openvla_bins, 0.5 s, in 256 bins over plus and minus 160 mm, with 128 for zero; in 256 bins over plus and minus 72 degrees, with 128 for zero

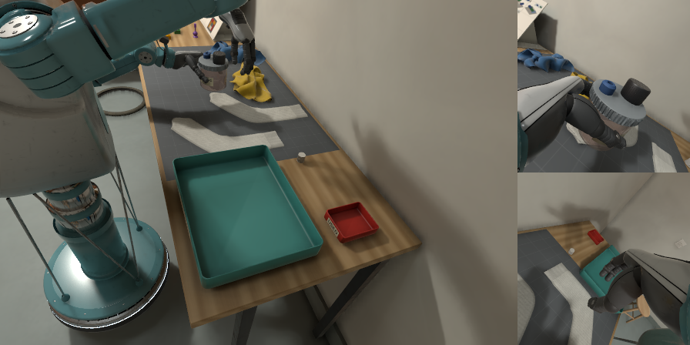R -51 -303 809, -12 71 70, 52 64 -56, 49, tips 15 15 124, 21 79 125, 4 79 125. L -158 -341 996, 79 61 6, -41 61 -68, 86, tips 16 5 125, 21 -95 125, 4 -96 125. Base. Camera 600, 11 -70 -70

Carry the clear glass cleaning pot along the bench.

122 131 139 128 130 130 131 128 128 128 128 128 128 128 128 128 135 152 118 128 129 129 188 128 128 128 128 128 128 128 128 128 128 128 128
